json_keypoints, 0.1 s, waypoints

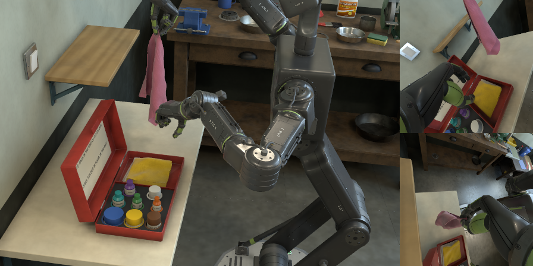R 500 -111 1255, 19 18 -97, -67 -70 -26, 0, tips 17 42 123, 25 53 125, 7 52 124, -10 43 56, -22 42 51. L 414 175 1054, 21 -16 -97, -75 60 -26, 39, tips 15 -20 125, 23 -74 125, 6 -74 125, -10 -40 66, -22 -40 59. Base. Camera 210 1626 1965, 6 -84 -53, -99 -10 5
{"right": {"points": [478.0, -132.8, 1370.6, 507.1, -104.1, 1257.3, 493.7, -118.1, 1252.1], "thumb": [17.5, 42.4, 122.8], "index": [24.8, 53.1, 125.4], "middle": [7.0, 51.9, 123.8], "ring": [-9.9, 43.3, 56.2], "little": [-21.9, 41.9, 51.3]}, "left": {"points": [389.2, 194.3, 1170.0, 391.6, 193.0, 1046.4, 436.3, 157.2, 1062.0], "thumb": [15.2, -19.8, 124.6], "index": [23.4, -74.2, 125.2], "middle": [6.5, -74.3, 125.2], "ring": [-9.7, -40.0, 66.1], "little": [-21.8, -39.6, 59.0]}, "base": [0.0, 0.0, 0.000]}

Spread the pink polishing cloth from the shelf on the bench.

{"right": {"points": [479.2, -132.2, 1370.7, 507.1, -103.1, 1257.3, 493.9, -117.3, 1252.2], "thumb": [17.7, 57.6, 115.9], "index": [21.6, 42.6, 121.1], "middle": [5.7, 45.4, 120.3], "ring": [-10.2, 42.7, 56.4], "little": [-20.8, 41.4, 52.0]}, "left": {"points": [389.8, 193.6, 1169.9, 392.2, 192.4, 1046.3, 437.0, 156.4, 1061.9], "thumb": [15.2, -19.7, 124.6], "index": [23.3, -73.4, 125.2], "middle": [6.5, -74.2, 125.2], "ring": [-9.8, -40.0, 65.8], "little": [-21.4, -39.7, 58.5]}, "base": [0.0, -0.2, 0.000]}
